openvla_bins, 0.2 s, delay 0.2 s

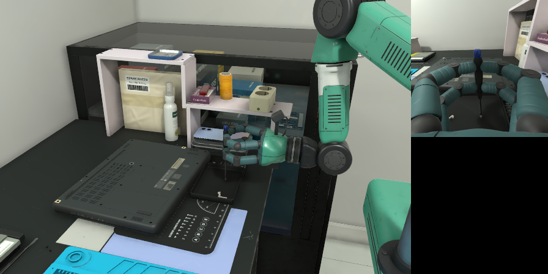R 42 11 857, -96 -11 24, 27 -42 87, 5, tips 18 -11 130, 18 10 130, -18 10 129, -18 -11 130. Camera 1280, 0 -90 -44

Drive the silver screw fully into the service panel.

128 128 128 128 128 128 0 128 128 128 128 128 128 128 128 128 128 128 128
